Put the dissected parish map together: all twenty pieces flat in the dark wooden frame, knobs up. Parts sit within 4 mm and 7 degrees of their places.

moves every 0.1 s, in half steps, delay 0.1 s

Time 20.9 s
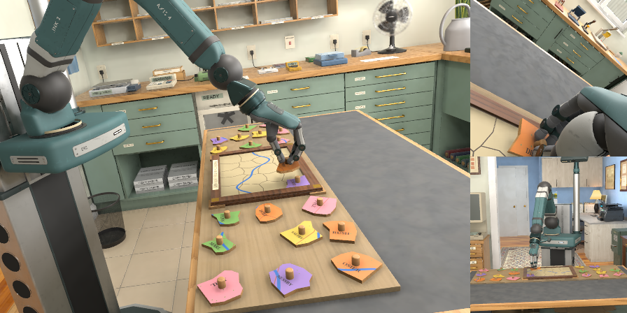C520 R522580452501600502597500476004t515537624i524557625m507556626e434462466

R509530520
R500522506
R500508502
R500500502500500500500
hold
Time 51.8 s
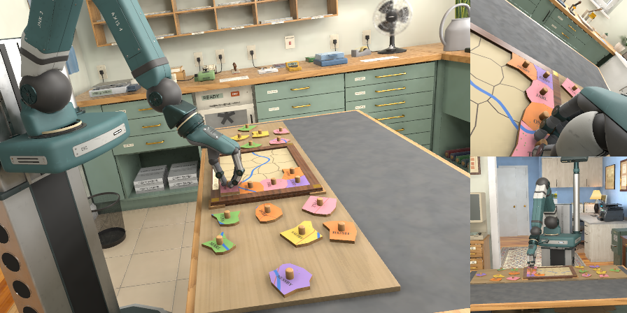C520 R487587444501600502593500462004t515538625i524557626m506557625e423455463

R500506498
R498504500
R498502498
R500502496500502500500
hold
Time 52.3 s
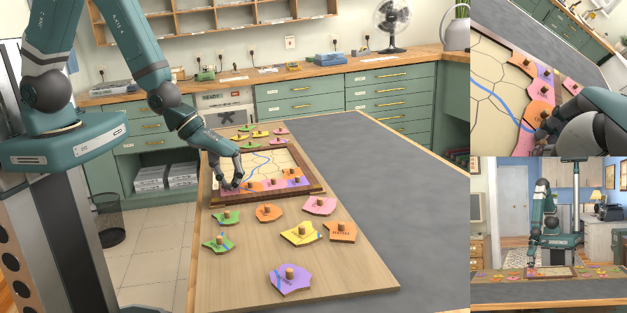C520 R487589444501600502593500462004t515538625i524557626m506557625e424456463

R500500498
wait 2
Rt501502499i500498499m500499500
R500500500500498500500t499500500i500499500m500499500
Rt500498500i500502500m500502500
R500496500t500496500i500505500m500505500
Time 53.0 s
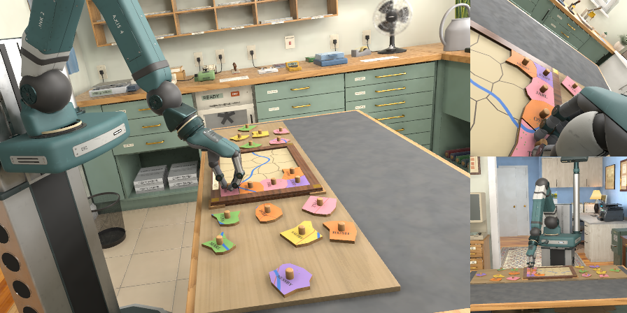C520 R487589443501600502593500462004t515537624i524557626m506557625e424456462

R498480502t500496500
R499464512500498500500
R494464544502492500500t500498500
R492476579504486500500
R491490601506484498500
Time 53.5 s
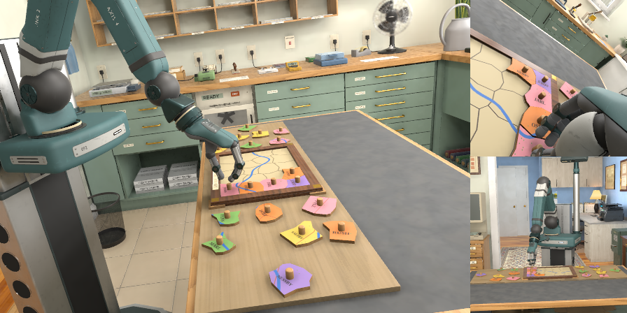C520 R486583447501600503593500464013t515533625i524562626m506562625e419452466

R490498611508484498500
R488500615510484498500
R488500617510484498500
R490500617512484497500
R490500617512484497500
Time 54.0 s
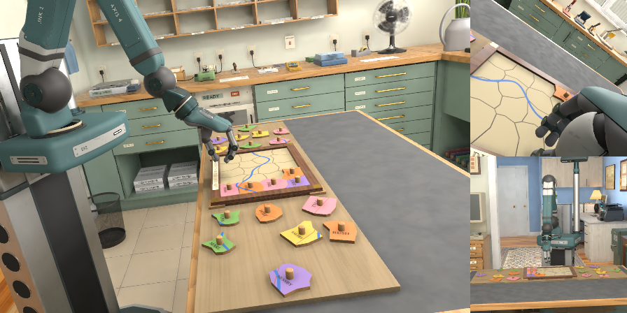C520 R482582474502600509598500478014t515532625i524562626m506562625e415450475

R490500617512482499500
R488500619512482499500
R488502619512480499500
R488502617510480500500
R490504611508480500500
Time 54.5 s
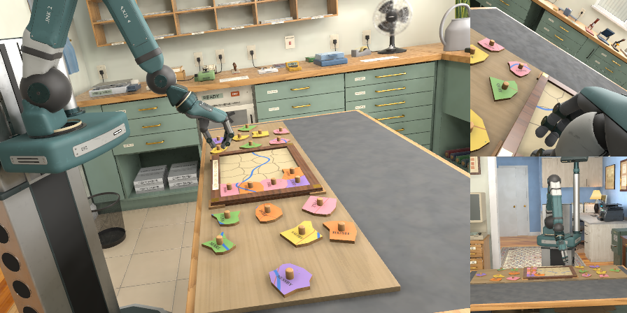C520 R479582502501598518600500494014t515532625i524562626m506562625e415450485

R491510599508482500500
R493520568506488500500
R496524540
R497518518502496500500
hold
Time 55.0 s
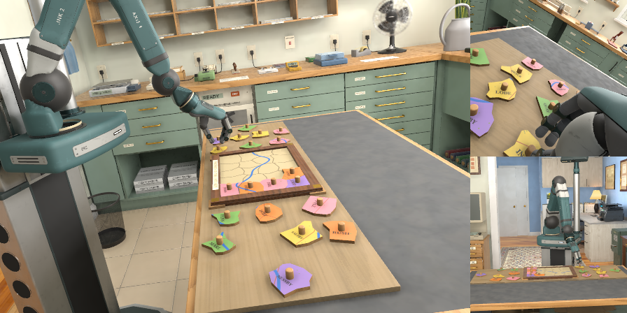C520 R477585522498597523600500507014t515532625i524562626m506562625e419453493

hold
hold
R500510500
R500518500t500506500i499494500m500495500
R502522500
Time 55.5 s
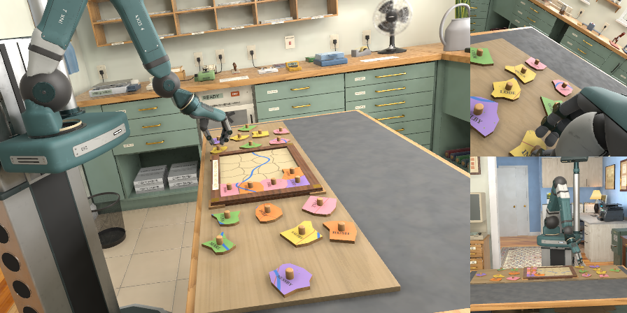C520 R477587523498597523600500508014t515532625i524562626m506562625e421454494

R500518500t500506500i500494500m500495500
R500510500t500505500i500494500m500495500
Rt500503499i500498499m500499499
Rt501505498i499498498m500499499
hold
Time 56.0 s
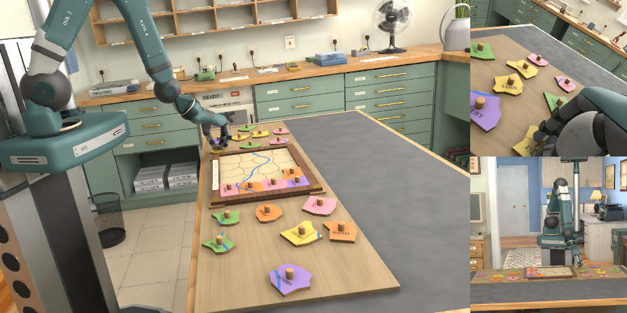C520 R477590523499597523600500508004t515536625i524555626m506556626e424456495

hold
R500498500
R500480500
R502460494
R517448471494502500500
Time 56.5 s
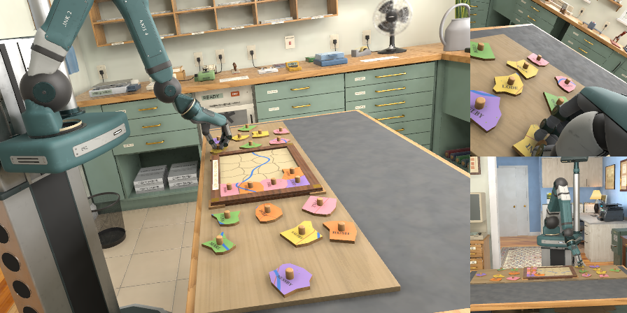C520 R477589523498597523600500508004t515537624i524556625m506557625e423455495

R531452442488502501500
R546470422480496499500
R550488411474490497500
R552498409470484498500
R551500407468480496500
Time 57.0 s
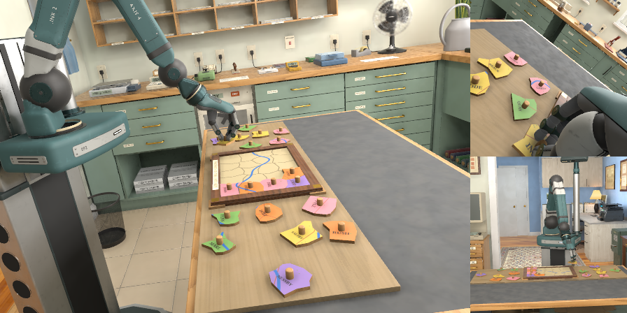C520 R485580508499599510600500510004t515537624i524556625m506557625e416451487

R551500405468480496500
R549502405470482494500
R548506410474486493500
R542510420480492495500
R527520445488498497500
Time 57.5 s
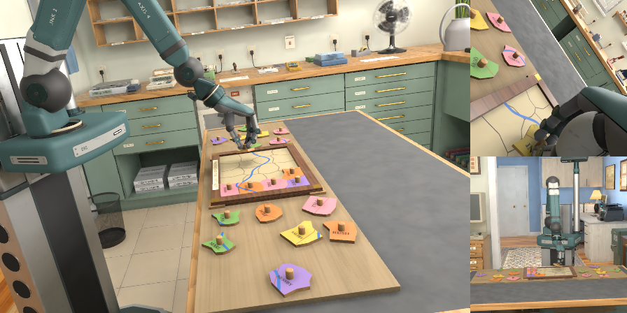C520 R499580485504599484597500526004t515537624i524556625m506557625e423453480

R512526469
R505524486
R502518492
R502512492
R500512492500502500500
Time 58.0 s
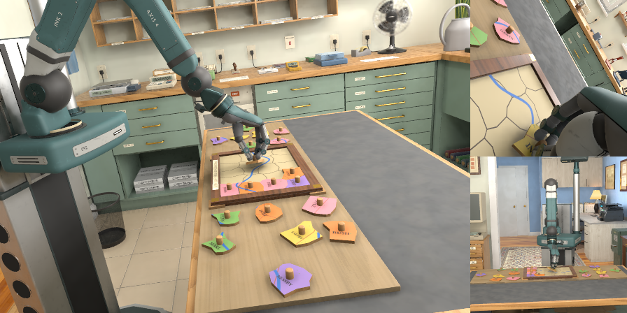C520 R503586477506598479596500527004t515537624i524556625m506557625e429457478

R502512492
R502512492500502500500
hold
hold
hold
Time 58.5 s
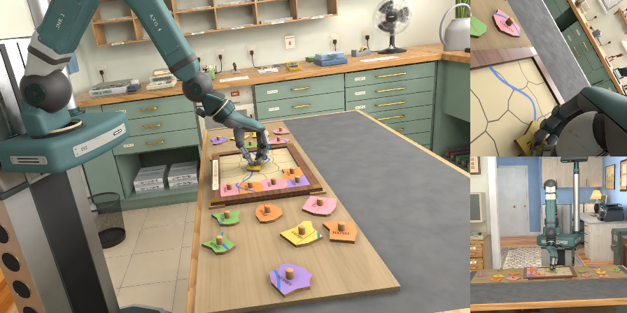C520 R503588475505598479597500525004t516537624i524556625m506557625e431459477

R500502498t500502499i500499500m500499499
R500502498500502500500t499500500i500499500m500499500
R500500498t500498500i500502500m500502500
R502500498502502500500t500496500i500505500m500504500
R502500498506508502500
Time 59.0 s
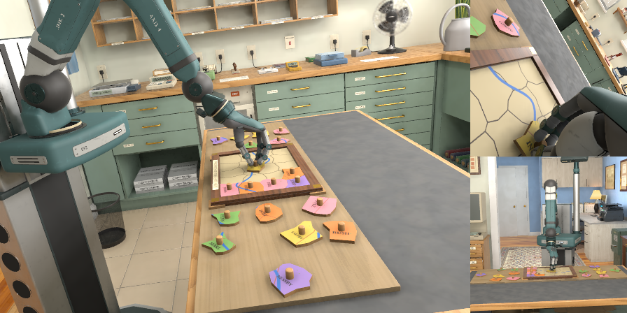C520 R503588475505598479597500524005t515536625i524556625m506558626e431459477

R502500498512516503500
R502500496516524503500i500502500
R502500496520528501500i500501500
R500500496520528501500
R500500496520528501500
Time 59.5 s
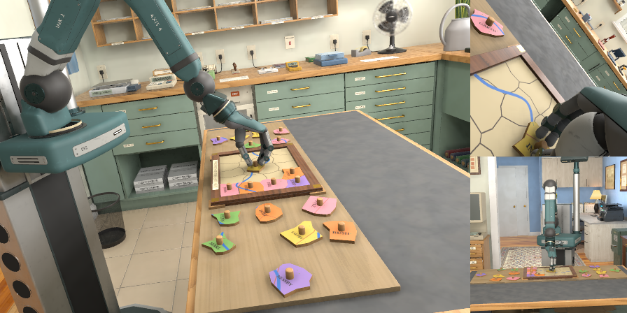C520 R504588475501599490600500509013t515533624i524560625m506562626e431459476

R500500496520528499500
R500500496520528497500
R498500496520528497500
R498500496520528497500t500505500i500497501m500495500
R500500496518526495500
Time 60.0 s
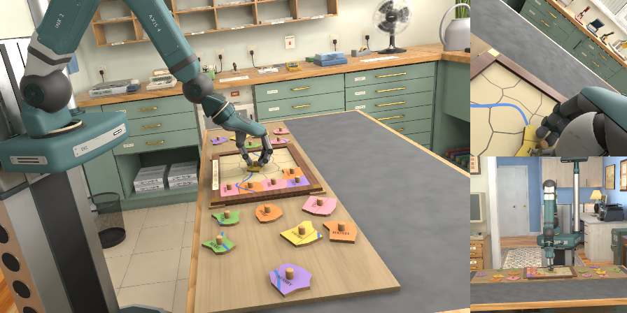C520 R504588475501600507599500483013t515533624i524561625m506562626e432459475

R500502496516522495500t500505500i500495500m500495500
Rt499500500i500493500m500499500
R498502498504504500500i500494500
Rt500503499i500498499m500499499
R498502500500500500500t501507499i499499499m500497499
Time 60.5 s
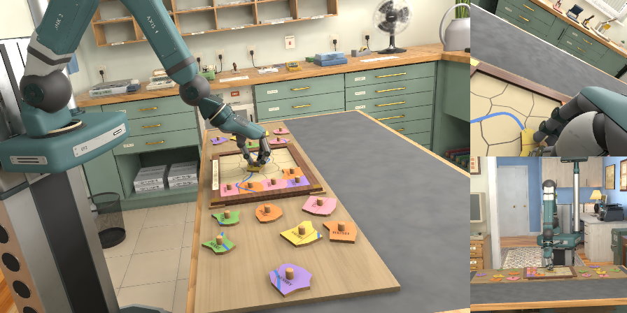C520 R504588475506598518595500468005t515535625i524554626m506558626e432459474

Rt501507498i499501499
R500498500i499500499
R500482500t500505498i500498499
R502464498t500504499
R513456481492494502500
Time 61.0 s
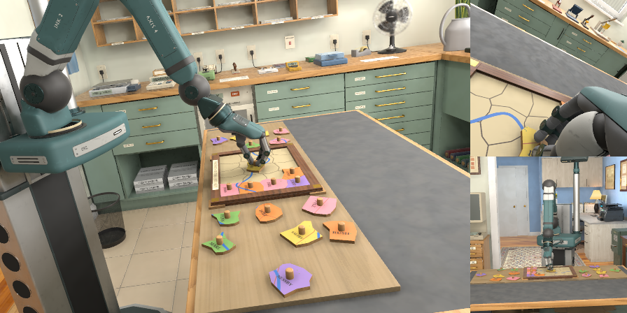C520 R504587475506598518595500468004t515537624i524555625m506558626e430458474

R526460465486486505500
R534476456480480507500
R534490454478478507500
R532504454478478505500
R530512456480482503500
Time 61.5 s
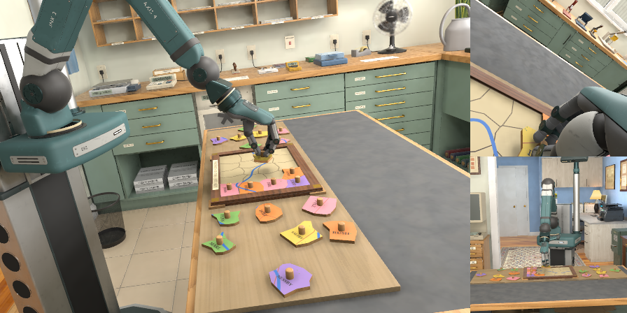C520 R510579466501600505598501480003t515537625i524554625m506558626e428457472

R518522469488490501500
R507528488
R500520498i499500500m500496498
hold
hold
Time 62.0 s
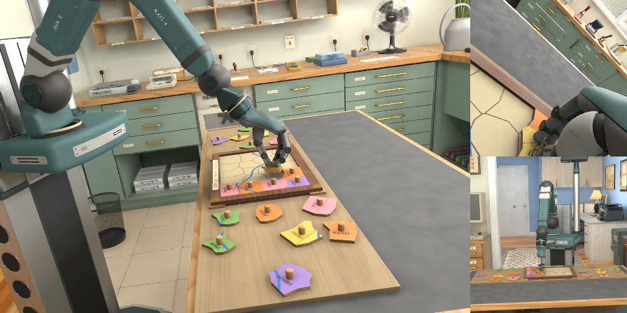C520 R514584460499600496599500489003t515537625i524554625m506558626e433461470

hold
R500502500496494500500
R500504502492490500500
R500508502494492500500
R500514500
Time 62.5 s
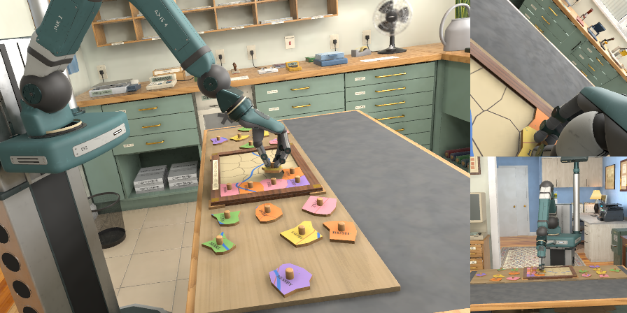C520 R514585460500600494600500492004t515537625i524554625m507557625e434461470

R498516498
R498514496
R498510496
hold
R502502496
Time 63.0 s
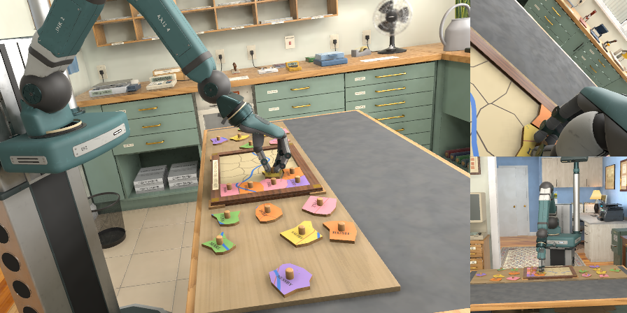C520 R514588459500600493600500493004t515537625i524554625m507557625e435463469

R504500494500502500500
R506500492
R506500492
hold
hold
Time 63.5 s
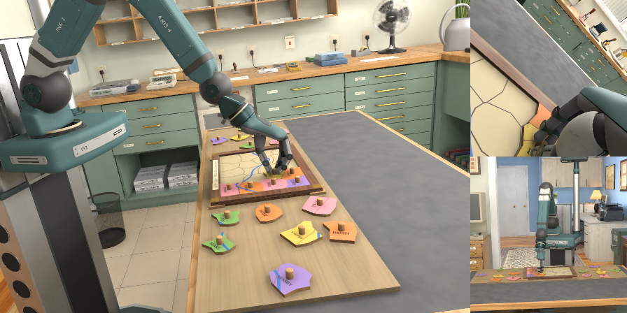C520 R515588458499600493600500493004t515537625i524555625m507557625e436463469

hold
Rt499502499m500498499
R500500498502502500500t499500500i500499500m500499500
Rt500498500i500502500m500502500
R500496500t500496500i500505500m500505500
R500480504t500496500
